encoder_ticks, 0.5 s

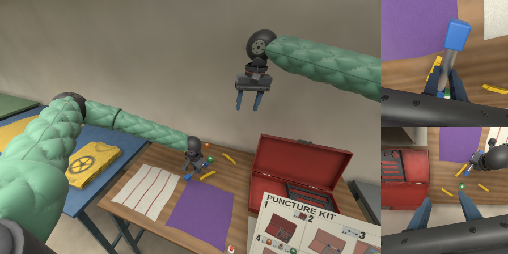R joints 98 28 -80 104 100 -102 64, 703 11 495, 0 0 -100, -25 97 0, 54. L joints 89 49 -115 118 66 -60 49, 666 192 95, 18 -8 -98, 45 89 1, 20. Torso joints 796. Base. Camera 140 33 755, 77 29 -56, 35 -94 0
3158,2362,1142,3233,3186,893,2776,54,3055,2610,736,3393,2796,1364,2609,20,796,0,0,2048

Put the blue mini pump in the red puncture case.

3161,2361,1143,3232,3188,891,2776,54,3057,2479,754,3391,2824,1349,2578,0,793,0,0,2048
